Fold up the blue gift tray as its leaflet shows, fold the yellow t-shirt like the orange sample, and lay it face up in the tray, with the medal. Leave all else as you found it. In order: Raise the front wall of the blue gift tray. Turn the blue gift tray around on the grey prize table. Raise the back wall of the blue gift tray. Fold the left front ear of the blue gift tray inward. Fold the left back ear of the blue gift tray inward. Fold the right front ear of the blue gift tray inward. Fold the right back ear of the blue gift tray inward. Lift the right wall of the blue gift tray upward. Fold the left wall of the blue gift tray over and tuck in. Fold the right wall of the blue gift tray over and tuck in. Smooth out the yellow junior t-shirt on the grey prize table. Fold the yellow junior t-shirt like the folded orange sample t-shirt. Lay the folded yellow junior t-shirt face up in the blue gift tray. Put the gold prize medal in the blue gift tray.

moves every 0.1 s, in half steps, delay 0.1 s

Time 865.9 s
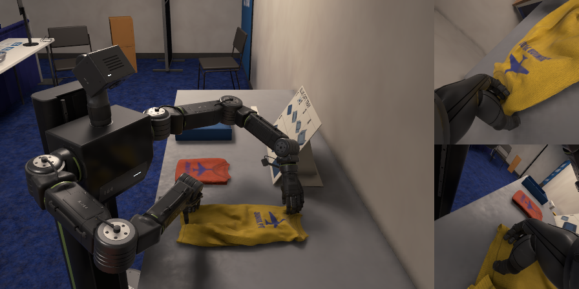C528 R474696500500600500497500600044t512511605i518568605m503568605r490568602l477569592e441648412 L559696512500600500487500599044t513489604i517432605m504432605r490432602l477431592e510639590

R497506500 L497504500
R498506499 L498506499
L498506499
R497504500 L497506500
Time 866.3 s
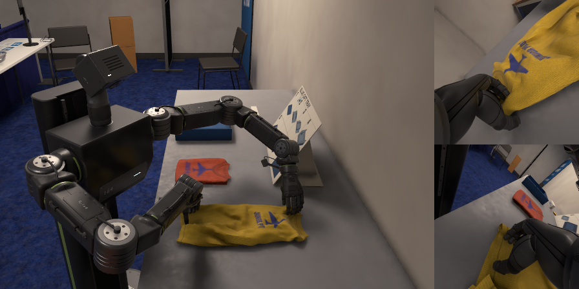C528 R474697500500600500497500600044t512511605i518568605m503568605r490568602l477569592e440649412 L559697512500600500488500599044t513489604i517432605m504432605r490432602l477431592e510639590

R497506500 L497504500
R497506500 L497504500
L497504500
hold
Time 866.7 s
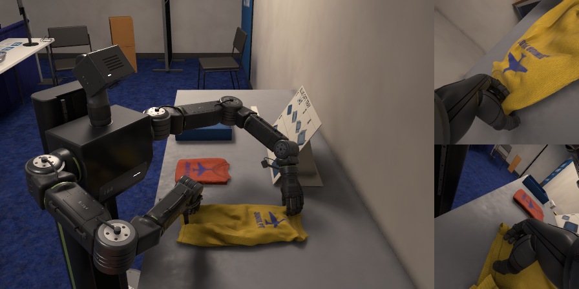C528 R474698500500600500497500600044t512511605i518568605m503568605r490568602l477569592e440649412 L559698512500600500487500599044t513489604i517433605m504433605r490432602l477431592e510640590

hold
R497502500 Li501500501
R497504500i500500501m500499501
hold
Li500499500
hold
Lm499499500
Rt501501499 L497504500
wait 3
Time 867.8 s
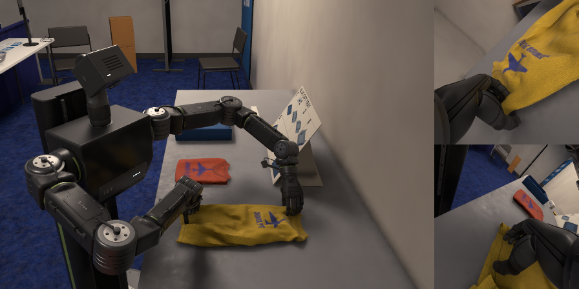C528 R474698500500600501497499600043t513511604i518567606m503567605r490568602l477569592e440650412 L559698512500600499487501599044t513489604i517433605m503432605r490432602l477431592e510640590

Rt500503501i500497500m500497500r500497500l500498500 Lt500497500i500502500m500502500r500503500l500504500
Rt500505501i500495500m500495500r500495500l500496500 Lt500495500i500505500m501505500r500505500l500506500
R498502499i500495500m500495500 L497502500t500495500r500505500l500506500
Rt500505500i500494500m500495500r500496500l500496500 Lt500496500i500505500m500505500r500505500l500506500
R498504499t500505500i500493500m500495500r500496500l500496500 L499502502t500496500i500505500m500505500r500506500l500505500
Ri500493500m500495500r500496500l500496500 Lt500496500i500505500m500505500r500506500l500505500
